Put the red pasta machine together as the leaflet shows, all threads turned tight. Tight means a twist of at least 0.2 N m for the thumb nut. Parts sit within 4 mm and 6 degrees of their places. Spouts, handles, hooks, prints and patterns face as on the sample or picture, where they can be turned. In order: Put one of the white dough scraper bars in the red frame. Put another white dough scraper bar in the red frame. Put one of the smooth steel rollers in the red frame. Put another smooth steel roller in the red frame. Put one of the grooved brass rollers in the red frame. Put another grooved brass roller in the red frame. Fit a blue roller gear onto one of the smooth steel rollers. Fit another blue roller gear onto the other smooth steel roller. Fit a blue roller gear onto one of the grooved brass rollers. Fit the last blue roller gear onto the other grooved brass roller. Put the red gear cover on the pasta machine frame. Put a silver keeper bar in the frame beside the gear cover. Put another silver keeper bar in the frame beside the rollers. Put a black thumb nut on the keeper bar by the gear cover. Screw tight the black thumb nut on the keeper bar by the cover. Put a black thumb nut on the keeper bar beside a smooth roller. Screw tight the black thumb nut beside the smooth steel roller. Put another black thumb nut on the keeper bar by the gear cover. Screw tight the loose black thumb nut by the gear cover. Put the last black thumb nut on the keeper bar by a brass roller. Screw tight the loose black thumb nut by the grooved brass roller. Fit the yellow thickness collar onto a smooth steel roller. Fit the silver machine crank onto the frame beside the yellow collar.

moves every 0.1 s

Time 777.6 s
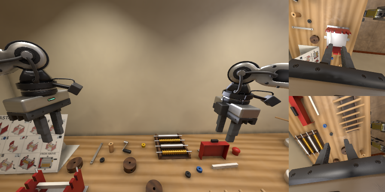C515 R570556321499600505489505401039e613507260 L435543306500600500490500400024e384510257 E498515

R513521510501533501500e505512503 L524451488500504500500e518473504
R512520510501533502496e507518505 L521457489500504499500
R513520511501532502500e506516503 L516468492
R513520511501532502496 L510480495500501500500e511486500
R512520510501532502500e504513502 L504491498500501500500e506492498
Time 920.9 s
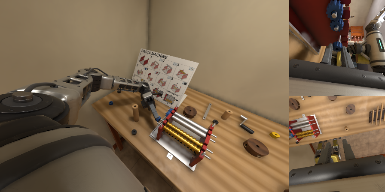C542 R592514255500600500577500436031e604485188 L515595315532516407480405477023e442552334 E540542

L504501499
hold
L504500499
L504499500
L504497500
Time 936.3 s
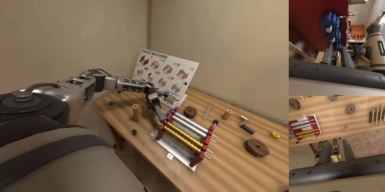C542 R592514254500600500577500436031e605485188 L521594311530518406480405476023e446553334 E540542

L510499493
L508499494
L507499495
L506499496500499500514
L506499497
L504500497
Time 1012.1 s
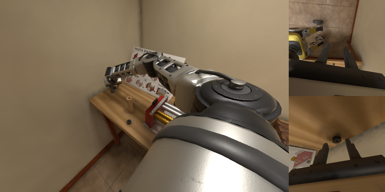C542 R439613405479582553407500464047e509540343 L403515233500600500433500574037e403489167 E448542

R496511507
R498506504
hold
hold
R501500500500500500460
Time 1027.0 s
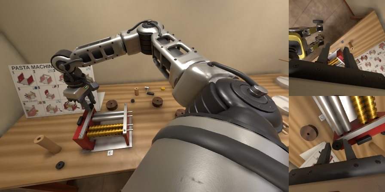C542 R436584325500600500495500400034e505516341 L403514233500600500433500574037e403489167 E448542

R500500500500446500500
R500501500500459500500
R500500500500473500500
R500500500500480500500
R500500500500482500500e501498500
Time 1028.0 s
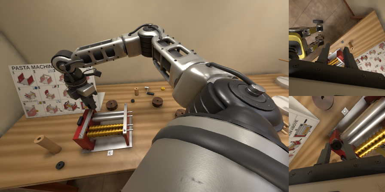C542 R436584325500600500589500455034e505518342 L403515233500600500433500574037e403489167 E448542

R500500500500446499500e500501500
R500500500500459499500
R500500500500473500500
R500500500500480500500
R500500500500481500500
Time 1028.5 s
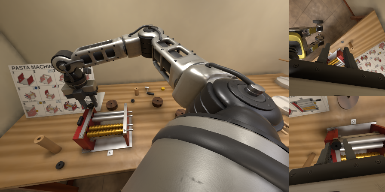C542 R436584325500600500597500525034e505519342 L403514233500600500433500574037e403489167 E448542

R499500500500481500500
R500500500500479500500
R500500500500466500500
R500500500500452500500
R500500500500445499500e500500500
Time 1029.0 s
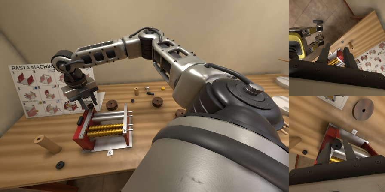C542 R436584325500600500563500578034e505520342 L403514233500600500433500574037e403489167 E448542

R500500500500447499466
R500500500500466500500
R501500500500490500500
R501500500500520500500
R501501500500542500500
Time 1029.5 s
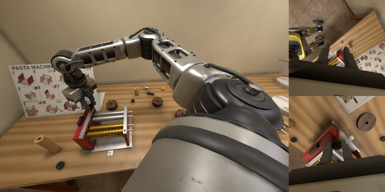C542 R436584325500600501546500589025e505521342 L403515233500600500433500574037e403489167 E448542

R501500500500540500500
R501500500500528500500
R501500500500521500500e499496499
R501500500500520500500
R501500500500520500500
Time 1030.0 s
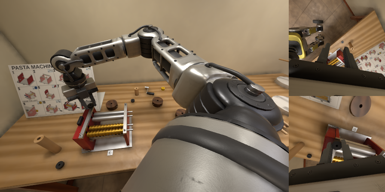C542 R436584325500600501582499557025e505519342 L403514233500600500433500574037e403488167 E448542

R501500500500522500500
R501500500500535500500
R501500500500549501500
R501501500500557501500
R501500500500558500500e499495499
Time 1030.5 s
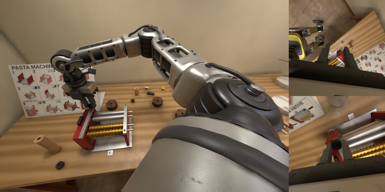C542 R436584325500600500598500482025e505519342 L403514233500600500433500574037e403488167 E448542

R501500500500558500500
R501500500500558500500
R501500500500558500500
R501500500500558500500e500494499
R501500500500558500500
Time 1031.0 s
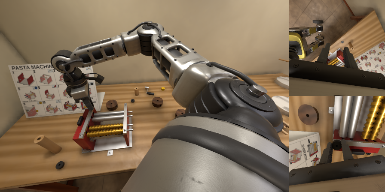C542 R436584325500600500532500405025e505517342 L403515233500600500433500574037e403489167 E448542

R501500500500558500500
R501500500500557500500
R501500500500557500500
R501500500500558500500e499492498
R501500500500558500500
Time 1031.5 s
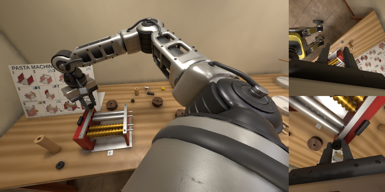C542 R436584325500600500433500426025e505514341 L403515233500600500433500574037e403489167 E448542

R501500500500558500500
R501500500500558500500
R501500500500557500500
R501500500500557500500
R501500500500558500500e498492497
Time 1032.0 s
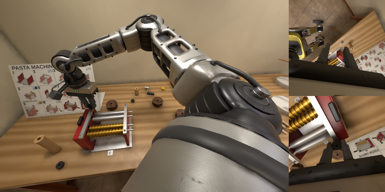C542 R436584325500600500403500522025e504512340 L403515233500600500433500574037e403489167 E448542

R501500500500558500500
R501500500500557500500
R501500500500553500500
R501500500500534500500
R501500500500513500500
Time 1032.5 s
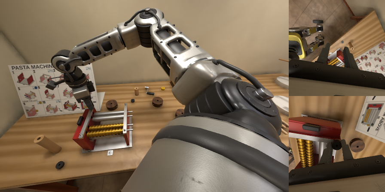C542 R436584325500600500451500587025e504509339 L403514233500600500433500574037e403488167 E448542

hold
hold
R501500500500499499510
R501500500500494499509
R500500500500475500500
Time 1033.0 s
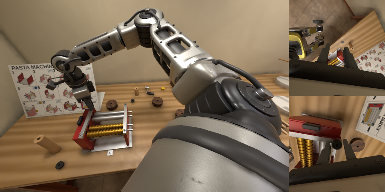C542 R436584325500600500445500583034e503509339 L403514233500600500433500574037e403488167 E448542

R499500500500455500500
R500500500500445500500
R500500500500443500500e501505502
R500501500500443500500
R500500500500443500500
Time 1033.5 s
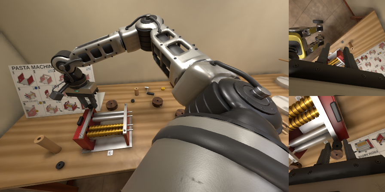C542 R436584325500600500400500497034e504512340 L403515233500600500433500574037e403489167 E448542

R500500501500444500500
R500500500500444500500e501502501
R500500500500443500500
R500500499500443500500
R500500500500443500500
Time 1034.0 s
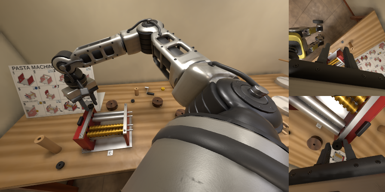C542 R436584325500600500452500412034e505515341 L403515233500600500433500574037e403489167 E448542

R500500500500443500500
R500500500500444500500
R500500500500444500500e500501500
R500500500500443500500
R500500500500443500500
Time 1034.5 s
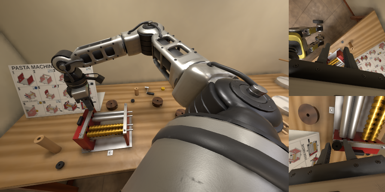C542 R436584325500600500553500415034e505516342 L403514233500600500433500574037e403489167 E448542

R500500500500443499500
R500500500500444500500
R500500500500444500500
R500500501500443500500e499501500
R500500500500443500500
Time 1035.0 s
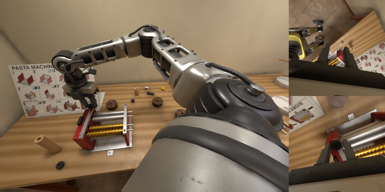C542 R436584325500600500600500493034e505519342 L403514233500600500433500574037e403489167 E448542

R500500500500443500500
R500500500500443499500
R499500500500444499500
R500501500500444500500e500501500
R500500500500447500466
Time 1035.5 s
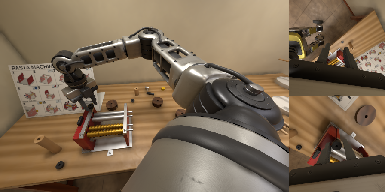C542 R436584325500600500556500583034e505520342 L403515233500600500433500574037e403489167 E448542

R500499500500465500500
R500500500500490500500
R501500500500520500500
R501500500500544500500
R501500500500555500500
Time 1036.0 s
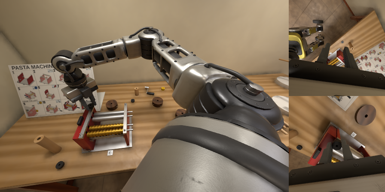C542 R436584325500600500565500576025e505520342 L403514233500600500433500574037e403488167 E448542

R500500500500557500500e499495499
R501500500500558500500
R501500501500558500500
R501500501500557500500
R501500501500557500500e499495499
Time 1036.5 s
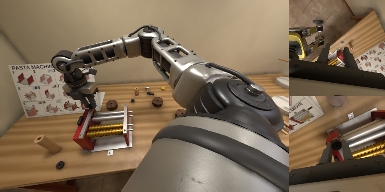C542 R436584325500600500598500480025e505519342 L403515233500600500433500574037e403489167 E448542

R501500501500557500500
R501500501500557500500
R501500501500557500500
R501500500500558500500
R501500500501558500500e500494499
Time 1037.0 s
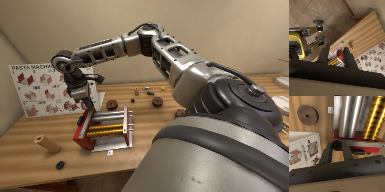C542 R436584325500600500530500405025e505517342 L403515233500600500433500574037e403489167 E448542

R501500500501557500500
R501500500500557500500
R501500500500557500500
R501500500501557500500e499493498
R501500500500557500500
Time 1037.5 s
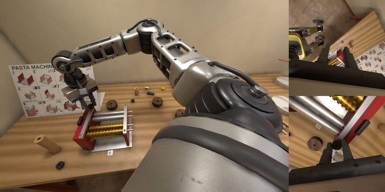C542 R436584325500600500432500427025e505515341 L403515233500600500433500574037e403488167 E448542

R501500500500557500500
R501500500500557500500
R501500500500557500500e498493498
R501500500500557500500
R501500500500557500500
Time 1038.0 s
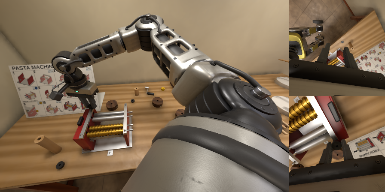C542 R436585325500600500403500523025e504512340 L403515233500600500433500574037e403489167 E448542

R501500500500557500500
R501500500500557500500
R501500500500554500500e499492497
R501500500500534500500
R501500500500512500500
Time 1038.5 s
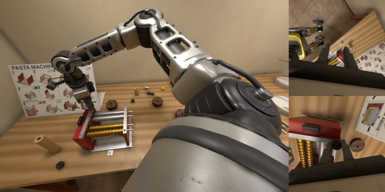C542 R436584325500600500450500587025e503509339 L403515233500600500433500574037e403489167 E448542

R501500500500502500500
hold
R501500500500500500510
R501500500500499500508
R500500500500494500500
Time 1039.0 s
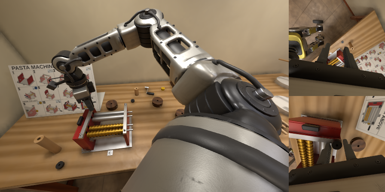C542 R436584325500600500451500587033e503509339 L403514233500600500433500574037e403489167 E448542

R499500500500474500500
R499500500500454500500
R500500500500446500500
R500500500500444500500
R500500500500443500500
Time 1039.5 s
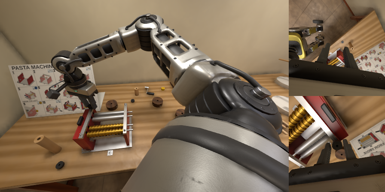C542 R436584325500600500404500529033e504512340 L403514233500600500433500574037e403489167 E448542

R500500500500443500500e501502501
R500500500500443500500
R500500500500443500500
R500500500500444500500
R500500500500444500500
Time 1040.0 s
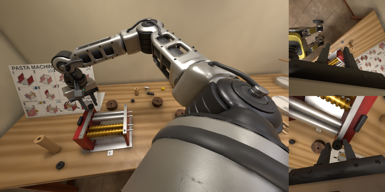C542 R436584325500600500435500424033e504515341 L403515233500600500433500574037e403489167 E448542

R500500500500443500500
R500500500500443500500e502502501
R500500500500443500500
R500500500500444500500
R500500500500444500500
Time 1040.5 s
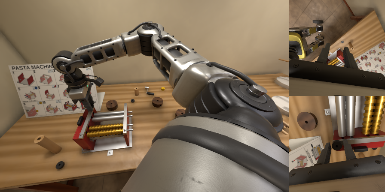C542 R436584325500600500533500406033e505517342 L403515233500600500433500574037e403489167 E448542

R500500500500443500500
R500500500500443500500e500500500
R500500500500443499500
R500500500500443500500
R500501500500444500500
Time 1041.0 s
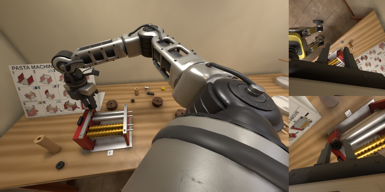C542 R436584325500600500598500483033e505518342 L403515233500600500433500574037e403489167 E448542

R500500500500444500500
R500500500500443499500
R500500500500443500500
R500500500500443500500e500500500
R500500500500444500500
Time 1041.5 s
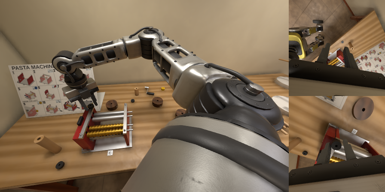C542 R436584325500600500564500577033e505520342 L403514233500600500433500574037e403489167 E448542

R500500500500447500466
R500500500500466500500
R500500501500490500500
R500500501500520500500
R500500501500544500500
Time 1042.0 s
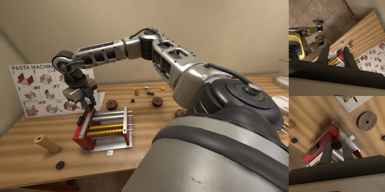C542 R436584325500600500549500587026e505521343 L403514233500600500433500574037e403489167 E448542

R500500501500555500500e499494499
R500500501500558500500
R500500501500558500500
R500500501500558500500
R500500501500558500500
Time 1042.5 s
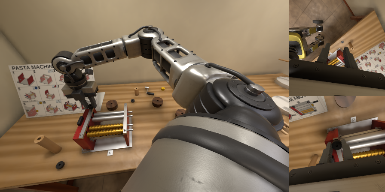C542 R436585325500600500600500501026e505519342 L403515233500600500433500574037e403489167 E448542

R501500501500558500500e499495499
R501500501500558500500
R501500501500558500500
R501500501500558500500
R501500501500558500500
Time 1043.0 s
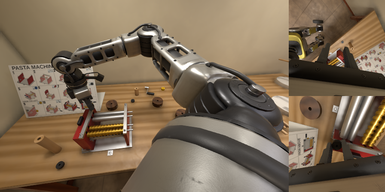C542 R435585325500600500550500414026e505518342 L403515233500600500433500574037e403489167 E448542

R501500501500558500500e500494499
R501500501500558500500
R502500501500558500500
R502500500500558500500
R502500500500558500500
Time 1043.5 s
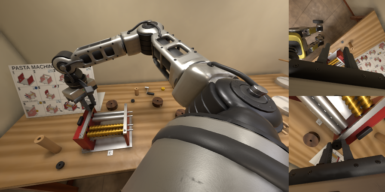C542 R436585325500600500459500409026e505516341 L403515233500600500433500574037e403489167 E448542

R502500500500558500500e499492498
R501500500500558500500
R501500500500558500500
R501500500500557500500
R501500500500557500500
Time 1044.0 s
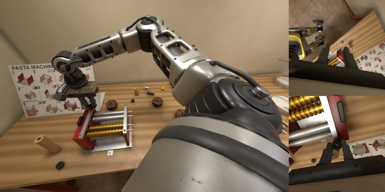C542 R436585325500600500400500502026e504513341 L403515233500600500433500574037e403489167 E448542

R501500500500557500500
R501500500500557500500e498491497
R501500500500557500500
R500500500500554500500
R500500500500534500500
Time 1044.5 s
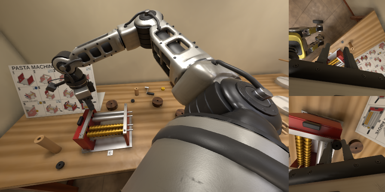C542 R436585325500600500448500585026e503510340 L403515233500600500433500574037e403489167 E448542

hold
R500500500500502500500
hold
hold
R500500500500499500510
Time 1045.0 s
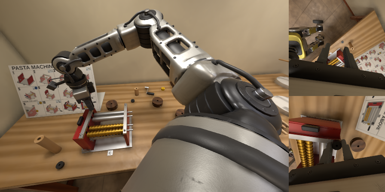C542 R436585325500600500452500588026e503509339 L403515233500600500433500574037e403489167 E448542

R500500500500494500508
R500500500500475500500
R500500500500455500500
R500500500500446500500
R500500500500444500500
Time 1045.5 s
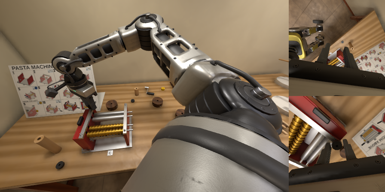C542 R436585325500600500413500549034e504512340 L403515233500600500433500574037e403489167 E448542

R500500500500443500500
R500500500500443500500e501503501
R500500500500443500500
R500499500500443500500
R500500500500444500500
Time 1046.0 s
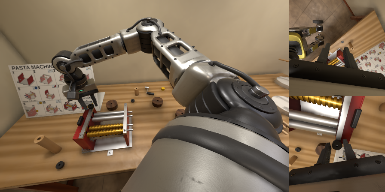C542 R436584325500600500415500448034e504514341 L403514233500600500433500574037e403489167 E448542

R500501500500444500500
R500500500500443500500e499501500
R500500500500443500500
R500500500500443500500
R500500500500443500500
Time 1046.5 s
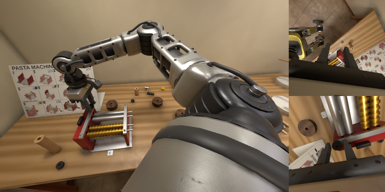C542 R436585325500600500513500401034e505516342 L403515233500600500433500574037e403489167 E448542

R500500500500444500500
R500500500500444500500
R500500500500443500500
R500500500500443500500e500501500
R500500500500443500500
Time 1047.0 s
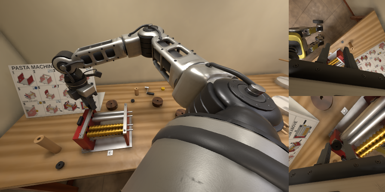C542 R436584325500600500592500462034e505518342 L403514233500600500433500574037e403488167 E448542

R500500500500443500500
R500500500500444500500
R500500500500444500500
R500500500500443500500e499501500
R500500500500443499500
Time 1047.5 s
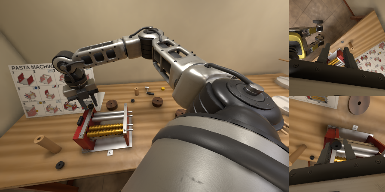C542 R436585325500600500579500561034e505520342 L403514233500600500433500574037e403489167 E448542

R500500500500443500500
R500501500500447500466
R500500500500466500500
R500500501501490500500
R500500500501521500500e499495499
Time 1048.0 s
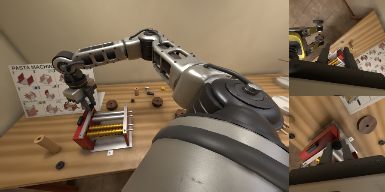C542 R436585325500600500534500594025e505522343 L403515233500600500433500574037e403489167 E448542

R500500500500545500500
R500500501500556500500
R500500501500558500500
R500500501500559500500
R500500501500559500500e499495499
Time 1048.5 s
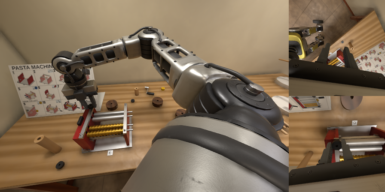C542 R436585325500600500598500519025e505520342 L403514233500600500433500574037e403489167 E448542

R501500501500558500500
R501500501500558500500
R501500501500559500500
R501500501500559500500
R501500501500558500500e500494499
